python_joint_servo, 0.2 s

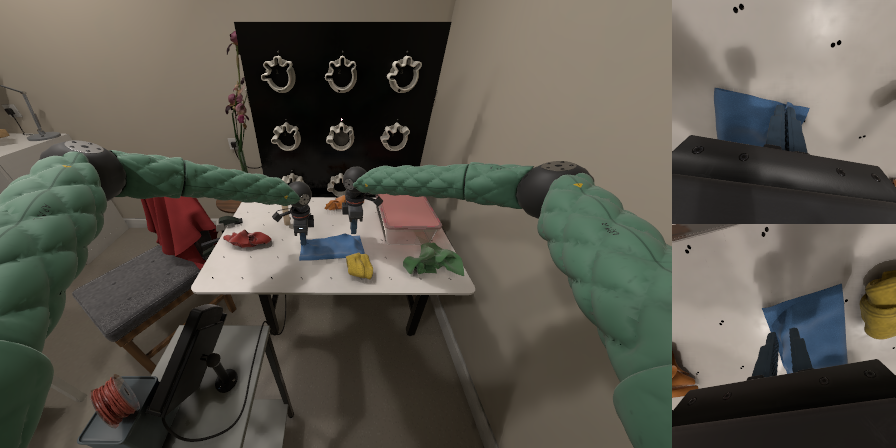R joints 90 22 -105 79 -87 75 141, 898 -37 60, 0 0 -100, -100 -9 0, 16. L joints 96 31 -119 87 -83 64 148, 865 155 19, 0 0 -100, 100 9 0, 2. Torso joints 644. Base. Head 2 36. Camera 155 4 637, 80 3 -60, 4 -100 0
right.servo_j([1.575, 0.392, -1.839, 1.374, -1.524, 1.305, 2.457])
right.gripper.move(0.016)
left.servo_j([1.674, 0.543, -2.071, 1.514, -1.455, 1.124, 2.584])
left.gripper.move(0.002)
torso.move(0.644)
base.move(0.000, 0.000, 0.000)
head.move(0.035, 0.630)

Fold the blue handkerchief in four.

right.gripper.move(0.035)
left.gripper.move(0.003)
head.move(0.034, 0.628)
